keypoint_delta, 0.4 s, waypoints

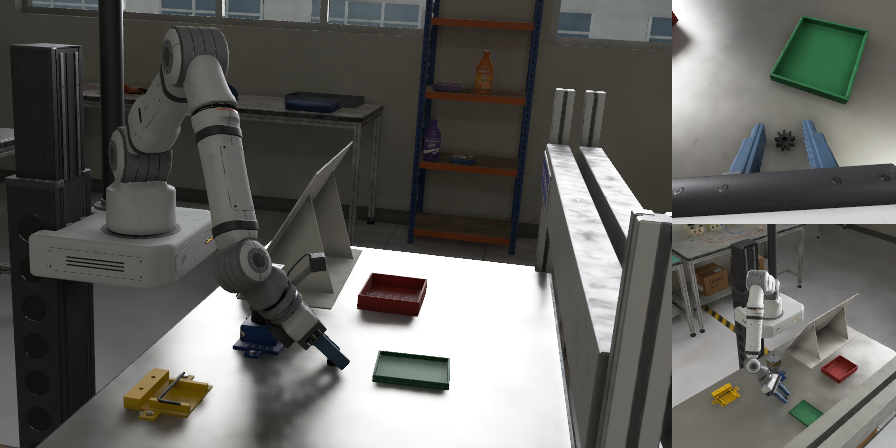R 28 533 1202, 67 71 22, 31 -1 -95, 40. Base. Camera 1349, 1 25 97, 100 -5 0

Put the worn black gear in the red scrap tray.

R500500500512500462488500538
